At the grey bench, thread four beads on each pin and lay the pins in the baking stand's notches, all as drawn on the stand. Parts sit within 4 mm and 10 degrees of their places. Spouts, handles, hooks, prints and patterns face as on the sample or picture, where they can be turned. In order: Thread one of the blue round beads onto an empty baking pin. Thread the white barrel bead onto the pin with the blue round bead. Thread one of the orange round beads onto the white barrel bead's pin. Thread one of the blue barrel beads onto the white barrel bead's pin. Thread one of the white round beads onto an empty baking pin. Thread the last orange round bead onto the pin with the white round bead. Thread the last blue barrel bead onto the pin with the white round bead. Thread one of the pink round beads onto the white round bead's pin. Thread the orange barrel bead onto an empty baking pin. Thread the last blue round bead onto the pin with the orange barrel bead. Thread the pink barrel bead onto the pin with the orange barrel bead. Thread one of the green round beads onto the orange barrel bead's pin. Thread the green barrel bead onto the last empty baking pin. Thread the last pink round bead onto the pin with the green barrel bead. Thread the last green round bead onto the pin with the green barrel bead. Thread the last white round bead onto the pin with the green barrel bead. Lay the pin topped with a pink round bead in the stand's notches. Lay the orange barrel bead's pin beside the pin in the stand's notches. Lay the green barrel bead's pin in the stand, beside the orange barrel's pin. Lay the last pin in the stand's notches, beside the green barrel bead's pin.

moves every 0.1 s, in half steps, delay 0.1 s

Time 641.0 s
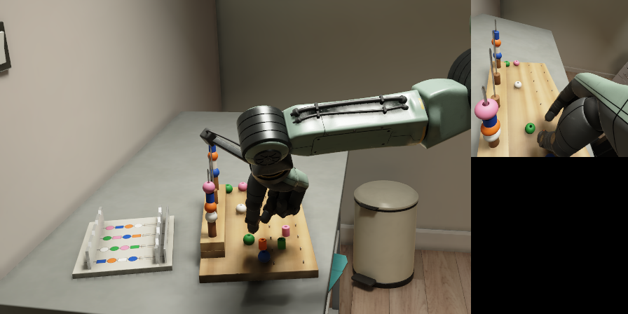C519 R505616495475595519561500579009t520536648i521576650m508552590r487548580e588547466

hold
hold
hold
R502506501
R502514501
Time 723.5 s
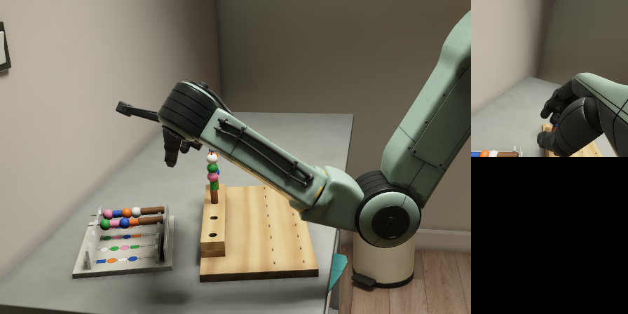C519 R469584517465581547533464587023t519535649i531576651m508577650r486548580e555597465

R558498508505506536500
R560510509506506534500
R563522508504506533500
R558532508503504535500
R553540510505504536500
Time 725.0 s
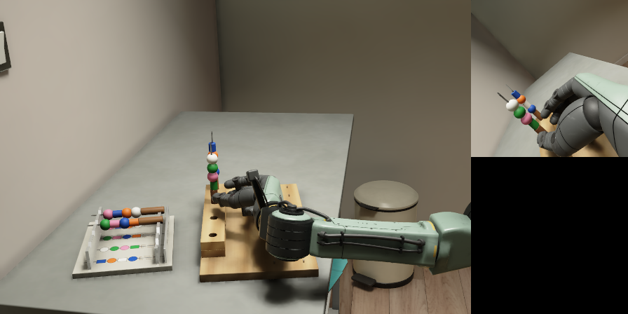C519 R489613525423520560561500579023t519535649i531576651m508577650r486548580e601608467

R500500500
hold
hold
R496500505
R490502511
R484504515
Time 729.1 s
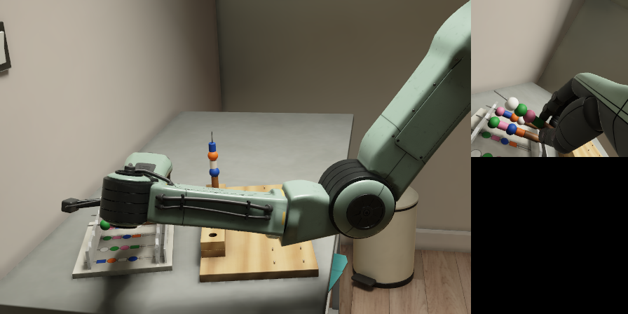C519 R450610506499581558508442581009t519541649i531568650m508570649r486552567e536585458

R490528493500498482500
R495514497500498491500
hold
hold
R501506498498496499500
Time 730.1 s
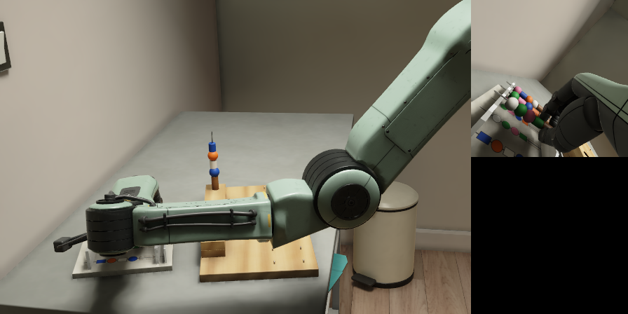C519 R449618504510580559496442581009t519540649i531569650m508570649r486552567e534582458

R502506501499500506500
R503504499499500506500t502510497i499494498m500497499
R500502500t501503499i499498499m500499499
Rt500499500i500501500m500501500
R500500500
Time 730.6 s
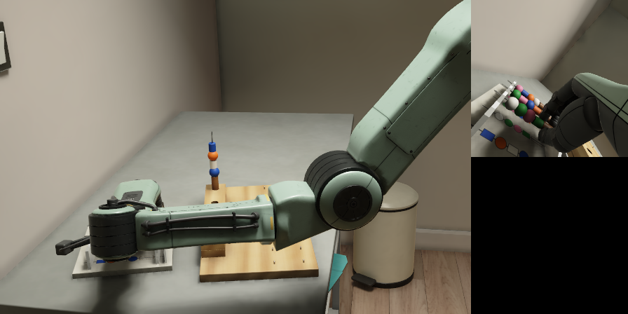C519 R449619504507581558498442581011t519540649i531569650m508570649r486552567e535583458

Rt500499500i500501500m500501500
Ri500501500m500501500
Rt500497500i500503500m500503500
Rt500495500i500507500m500505500r500498503
Rt500497499i500506499r500497507
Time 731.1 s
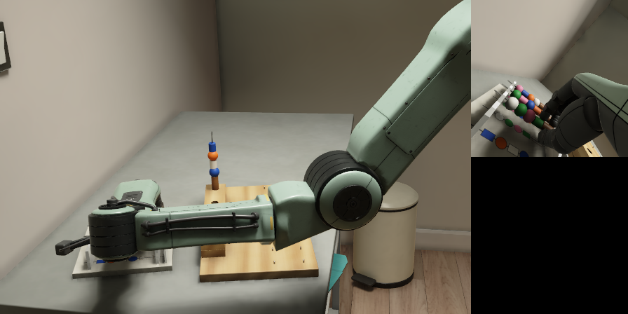C519 R449619504507581558498442581018t519536649i531573650m508574649r486552568e535583458

Rt500500499r500497508
Ri500501500r500498508
Rr500499506
Ri500499500r500500504
hold
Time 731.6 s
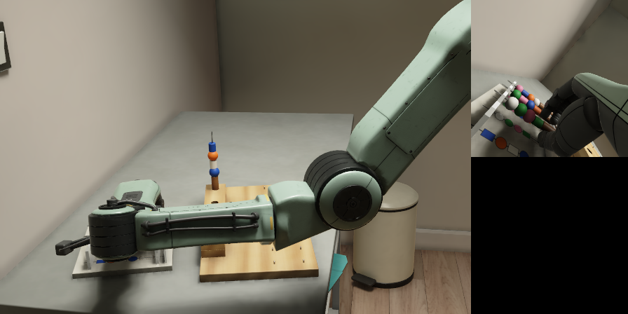C519 R449619504507581558498442581021t519536648i531577650m508576650r486548578e535583458

hold
R500484491t500499500i500501500m500501500
R501466485497500501500
R495450496492500507500
R490438517485502513500
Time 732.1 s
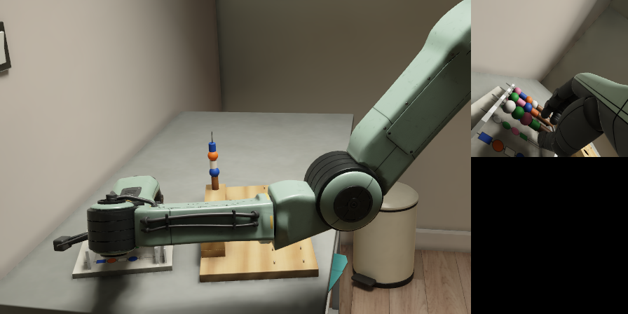C519 R448613502505583556499444583023t519535648i531577650m508577650r486548579e535584457

R484430543479504517500
R480424561473504520500
R479422568471502524500
R481422568471502524500
R486422566473500525500
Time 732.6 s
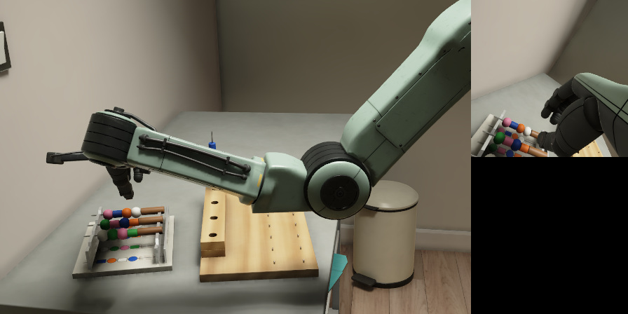C519 R442593517489594533510468594023t519535648i531577650m508577650r486548579e530580468

R492422565475496526500
R498428561476490526500
R504430557480486528500
R511436552483484527500
R516444545483482527500
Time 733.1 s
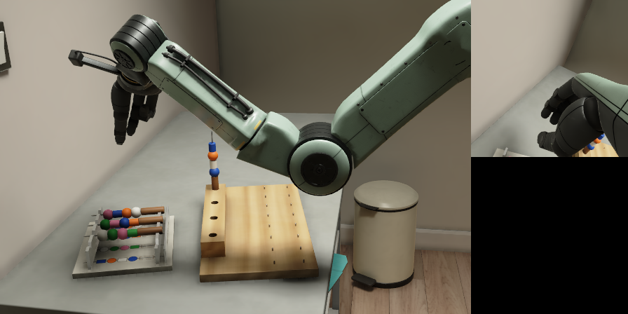C519 R441573532463592510505491599023t519535648i531577650m508577650r486548579e530578482

R522456537484478525500
R527466531487476523500
R534478523488474521500
R537488515489470519500
R540498510490468515500
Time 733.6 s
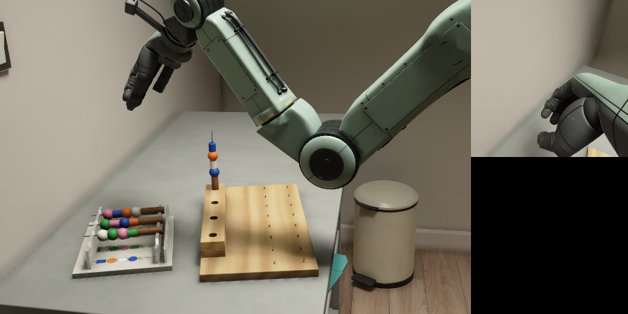C519 R448564539445582487482503598023t519535648i531577650m508577650r486548579e540584494

R540506508491468514500
R541516506491466514500
R545524504490466511500
R546528506491466509500
R548530512491464509500
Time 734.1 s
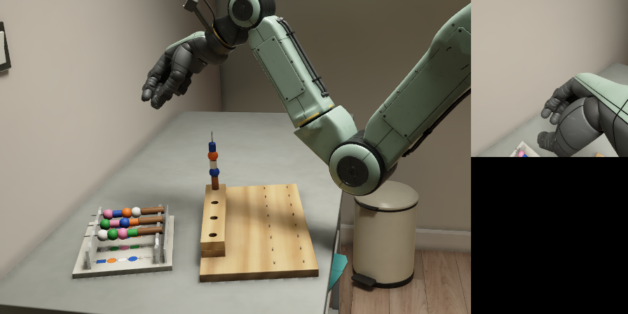C519 R459567539443575465454506589023t519535648i531577650m508577650r486548579e556591501

R551532520490464511500
R553532528490466513500
R555534537490468515500
R560534546491470518500
R564534557490476522500
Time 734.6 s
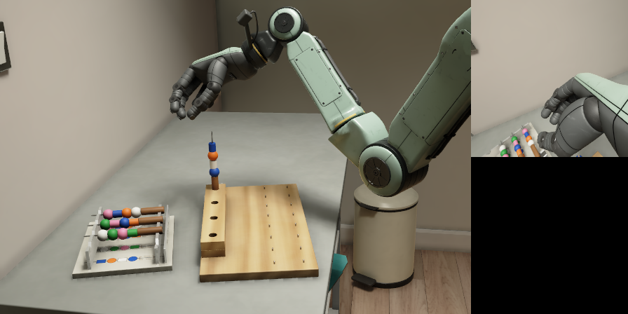C519 R474575546450564442427505569023t519535648i531577650m508577650r486548579e570594508

R564536566489482528500
R558544561488492530500
R549554552486502529500
R535566530484510525500
R522574510482518520500
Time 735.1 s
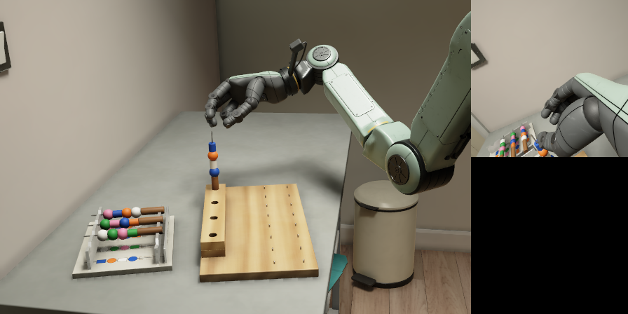C519 R489587561441543432422491562023t519535648i531577650m508577650r486548579e582597508

R511580490479522512500
R507582477479522508500
R504578469480522506500
R499570469483520503500
R492550474488512501500
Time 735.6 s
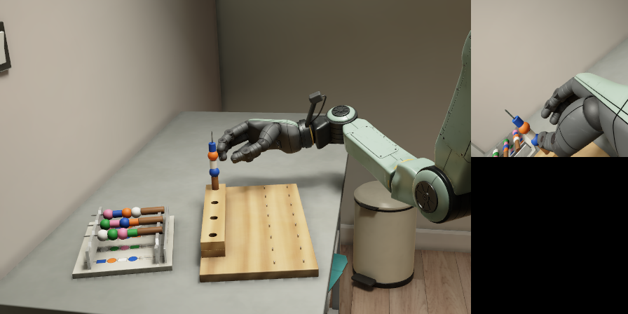C519 R491608557424523439437498577023t519535648i531577650m508577650r486548579e590605490

R487528481
R489512490498502499500
hold
hold
hold
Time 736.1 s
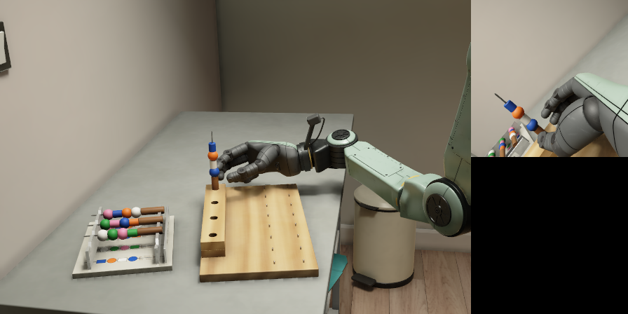C519 R489613554422520441440501580023t519535648i531577650m508577650r486548579e591605487

R494502495
R487504490
R483504485
R479502483502500501500t501501500i500499500m500499500
R482502487t501504500i500495500m500496500
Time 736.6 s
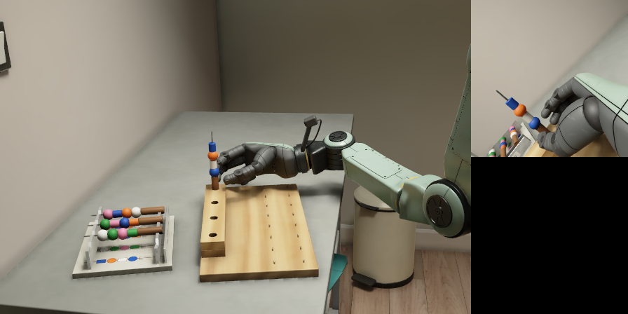C519 R486614551422521441440501580023t519535648i531577650m508577650r486548579e590605486

R485502489
R492502494i500495500m500496500
Rt500503500i500495500m500495500
Ri500495500
Rt500498500i500495500m500495500
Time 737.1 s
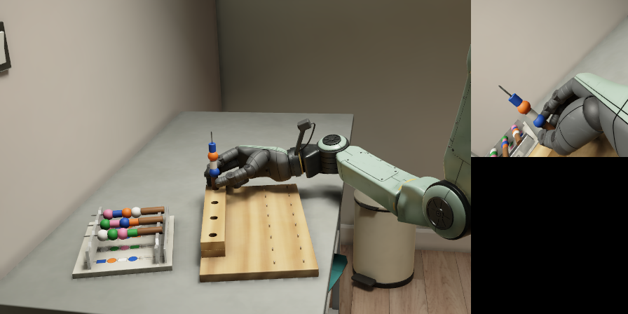C519 R483614549422521441440500580013t520539648i531571650m508571650r486548579e590606485

Rt500502499i499499499m500499499
Rt500508498i499498498m500498498r500500498
Rt501514497i499497498m500497498r500500496
R500492500i499495498m500496498
R500480500t501511497m499495498r500500496
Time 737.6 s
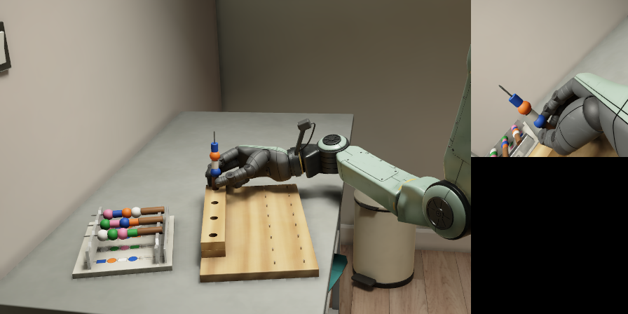C519 R483614549422521441440500580010t520541648i531570649m508571649r486549577e590606485

R502472501i499494498m499494498r500500497
R504468502501502498500r500500497
R505468503505506494500r500501497
R510470502510510487500
R503474488515514483500r500501497
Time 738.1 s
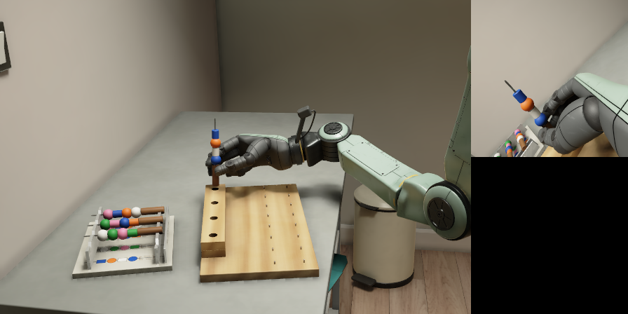C519 R484607550421525444442500582009t520541648i531569649m508570649r486549572e591606483

R489480468517516479500
R477484456517516479500r500501497
R472486451517516479500
R472486451516516481500
R473486454518516482500t500510497r500501499
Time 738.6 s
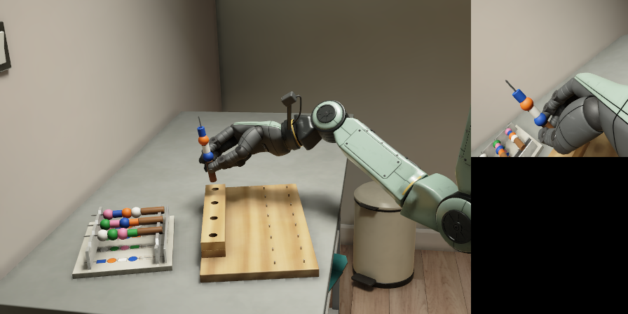C519 R480603541421549462455497589009t520541648i531569649m508570649r486550568e594607474

R473488454516514481500
R471488453517514479500
R470486455517516479500
R470486455517516479500
R469488452517516479500
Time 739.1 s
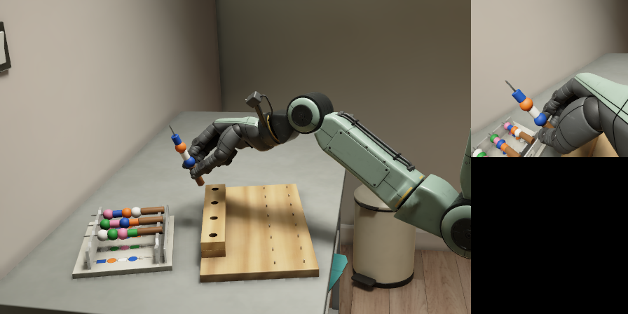C519 R472600529428567483468490594009t520541648i531569649m508570649r486551567e591607472

R469488450518516480500
R468486447519518478500
R466486446518520475500
R464488445519518474500
R463490447519518474500
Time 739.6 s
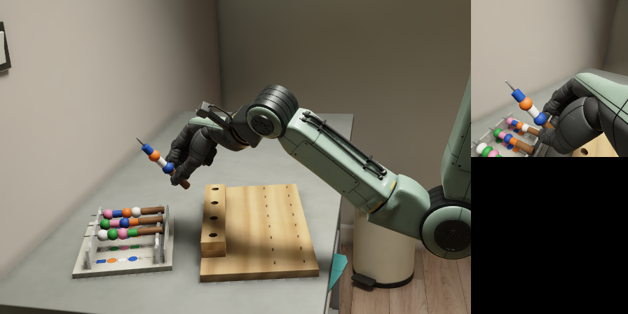C519 R463597514445583510483477596009t520541648i531569649m508570649r486551567e575604470

R465492448518518475500
R466496451518518475500
R467504453518518475500
R471514458518518475500
R474524461518518475500
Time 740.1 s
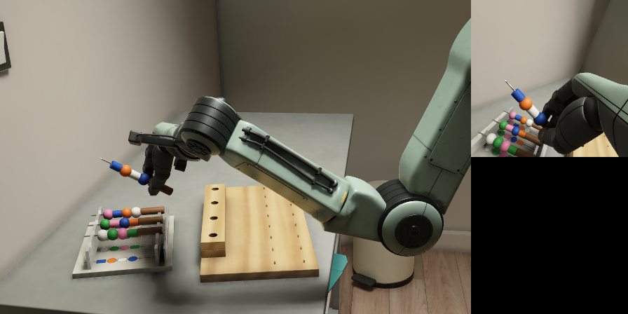C519 R455597502470589534493462592009t520541648i531569649m508570649r486551567e555597462

R476532467518518475500
R480540473517518477500
R483544479517516479500
R486544482514514480500
R490542484513514482500
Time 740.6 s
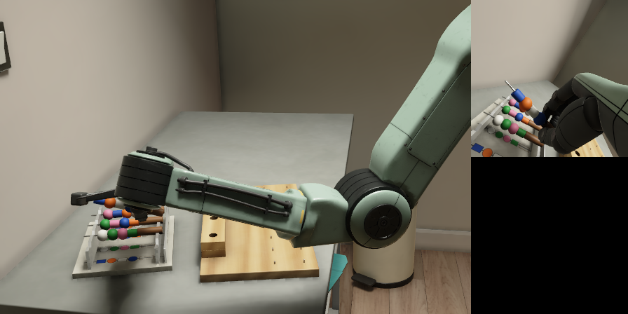C519 R451607496493586551498449586009t520541648i531569649m508570649r486551567e542588456

R491538487511512485500
R492530489508508488500
R494520493506506492500t499511497i499495499
R497510496
Rt498507498i499497500m500497499
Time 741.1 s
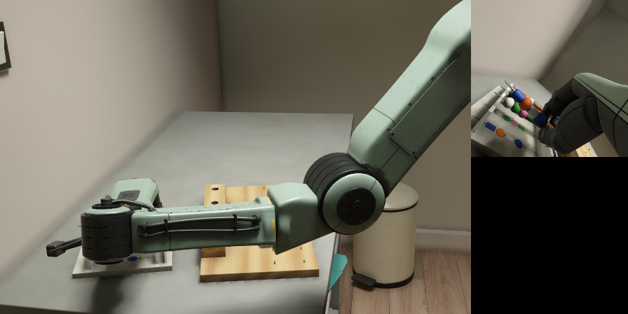C519 R450615493508580559500441581009t520541648i531569650m508570649r486551567e533581452

Rt499507498
hold
R500500500499500497500
R500502500500500496500
R499504502500502491500
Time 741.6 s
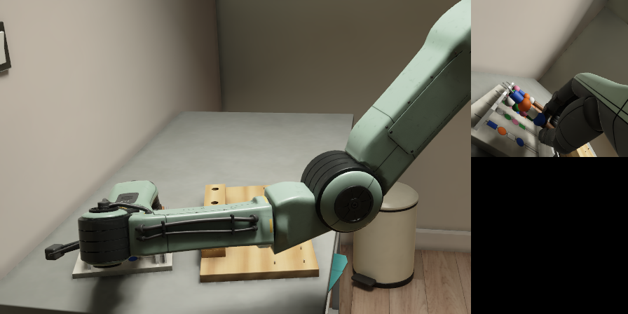C519 R450615493509581558499442581010t519541648i530570650m508570650r486551567e533581452

R499508502501502483500
R497510501501502479500
R498510499502500481500
R498510499501500485500
R500508500500500491500
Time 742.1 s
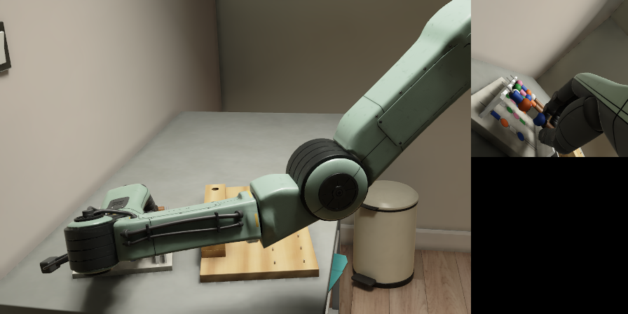C519 R450617493522577560490441580010t519541648i530569650m508570650r486551567e526574451

R500506500500500496500
R500508500500500500500
R500508500498500504500
R500506500499500506500
R502504501t500504499i500498499m500498499
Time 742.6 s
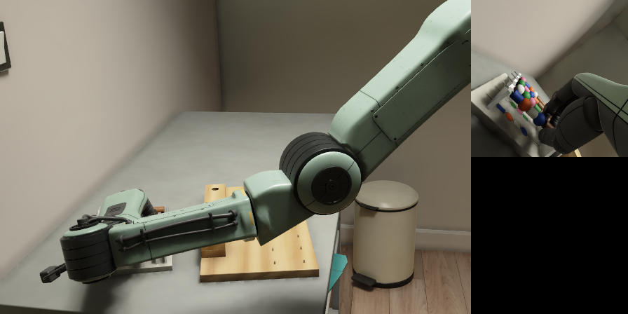C519 R450620493524577559490441580010t519541648i530569650m508570650r486551567e526574451

Rt500501500i500499500m500499500
R500500500499500502500t500499500i500501500m500501500
hold
Rt500499500i500501500m500501500
Ri500502500m500502500
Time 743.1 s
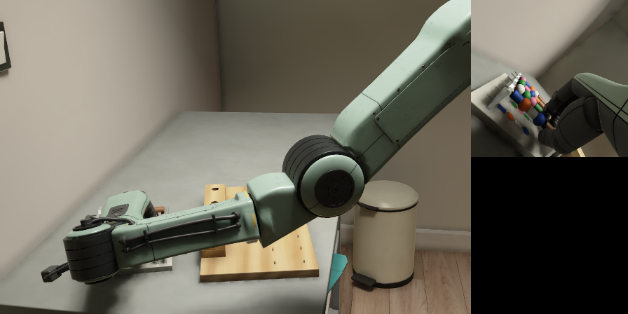C519 R450620493522578559491441580013t519539649i531571650m508572650r486551567e527575452

Rt500496500i500504500m500504500
hold
hold
Rt500499500i500503500m500501500r500498505
Rt500501500r500499506
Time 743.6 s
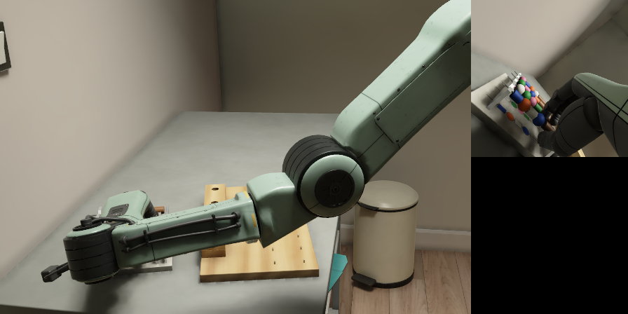C519 R450620493522578559491441580021t519535649i531575650m508576650r486551568e527575452

Rr500499506
Rr500499507
Rr500499506
Rr500499505
hold
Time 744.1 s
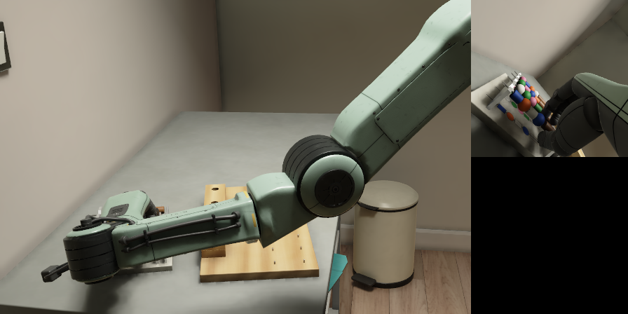C519 R450620493522578559491441580021t519536649i531577650m508576650r486549578e527575452

hold
R500488491
R503474484t500499500i500501499m500502500
R511460492t500495500i500504499m500505500
R520454509t500492500i500508500m500509500
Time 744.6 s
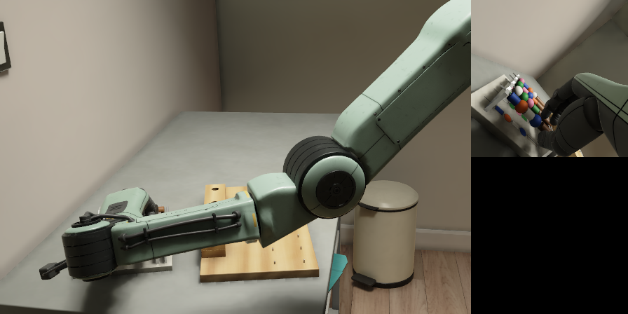C519 R451615491522578559491441581023t519535649i531578650m508578650r486549579e529576451

R528454533t501492500i500508500m500508500
R535458552
R539456563
R543450567t500499500
R544448570
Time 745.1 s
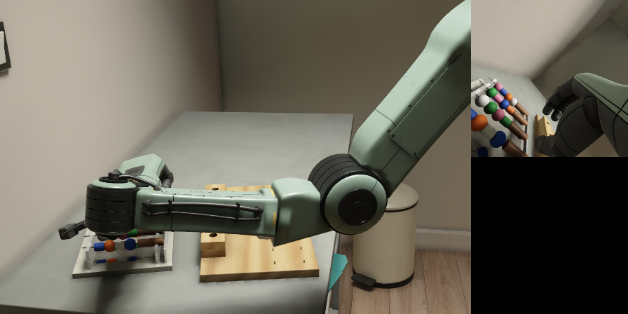C519 R460602505522578558491442581039t520527649i531585650m508585650r486549579e539587458

R544452570
R539464558
R529480541
R517492521
R506496507
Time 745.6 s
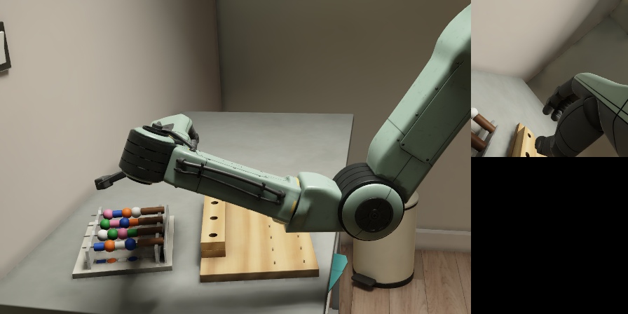C519 R469593518522578559491442581039t520527649i531586650m508586650r486549579e546592464

hold
hold
hold
hold
hold
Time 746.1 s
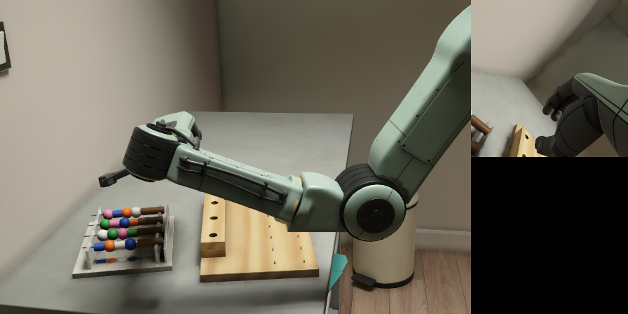C519 R469593518522578559491441581039t520527649i531585650m508586650r486549579e546592464

hold
hold
hold
hold
hold
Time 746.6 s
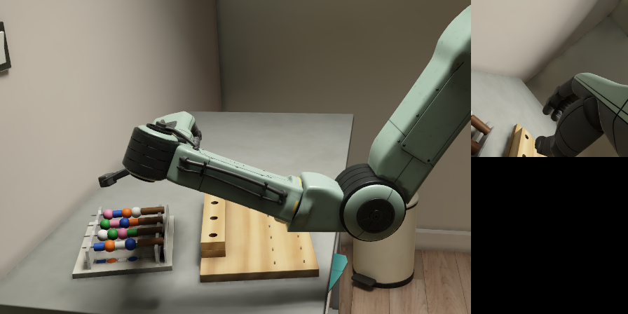C519 R469593518522578559491441580039t520527649i531586650m508586650r486549579e546592464

done
